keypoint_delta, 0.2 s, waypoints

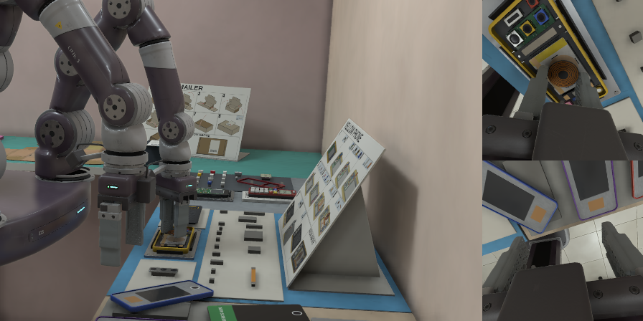R -168 333 964, 0 100 0, -18 0 -98, 94. L -126 421 1353, 0 100 0, 69 0 -72, 36. Base. Camera 455, 1 19 98, 100 -5 0

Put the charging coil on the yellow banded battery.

R500500500500500500500500500 L501502500496499503502499496 B500500500
